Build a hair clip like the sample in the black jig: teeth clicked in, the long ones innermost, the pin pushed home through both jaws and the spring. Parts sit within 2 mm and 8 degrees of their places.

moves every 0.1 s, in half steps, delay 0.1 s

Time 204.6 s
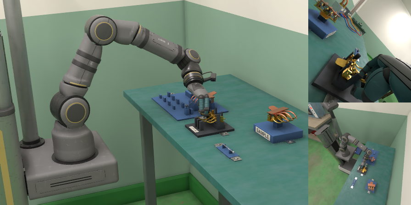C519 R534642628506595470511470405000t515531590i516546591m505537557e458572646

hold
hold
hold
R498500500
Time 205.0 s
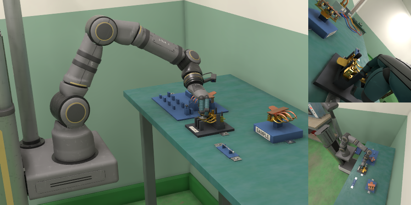C519 R535642628506595470511470405000t515531590i516546591m505537557e458572647

hold
R498500502
R498500502
R500502502
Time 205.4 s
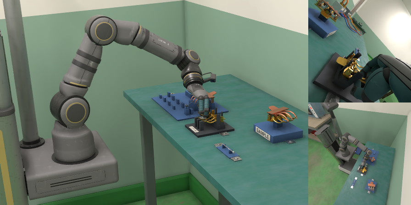C519 R534642628506595470511470405000t515531590i516546591m505537557e458572646

R500502502
R500502502
R500500502
hold
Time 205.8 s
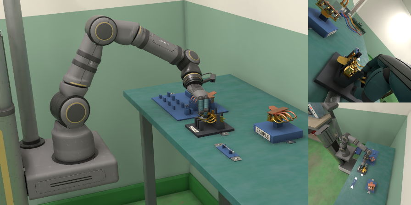C519 R534643629506595470511470405000t515531590i516546591m505537557e458572647

R502500500
hold
hold
hold
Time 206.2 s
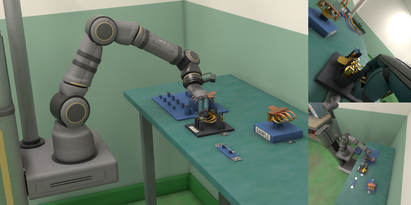C519 R534643629506595470511470405000t515531590i516546591m505537557e458572647

R500502498498496489500
R500504498496494477500
R498506498494492466500
R498506498494492466500
